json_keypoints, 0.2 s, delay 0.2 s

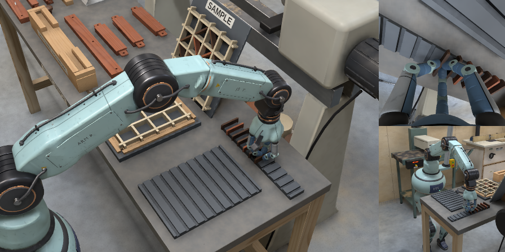R 621 -109 30, 0 0 -100, 1 100 0, 3, tips 0 -12 146, 5 5 145, -7 6 145. Base. Camera -65 -781 1092, 38 59 -71, 84 -55 -1
{"arm": {"points": [621.2, -108.6, 150.2, 620.8, -120.4, 30.2, 621.0, -97.7, 30.1], "thumb": [0.0, -11.6, 146.5], "index": [5.3, 5.5, 145.1], "middle": [-6.9, 5.6, 145.0]}, "base": [0.0, 0.0, 0.000]}

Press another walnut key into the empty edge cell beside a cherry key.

{"arm": {"points": [621.7, -108.0, 157.0, 621.2, -132.1, 37.1, 621.7, -84.6, 37.0], "thumb": [0.0, 15.4, 129.0], "index": [-22.0, -12.7, 119.7], "middle": [21.4, -12.6, 120.4]}, "base": [-0.1, -0.2, 0.000]}
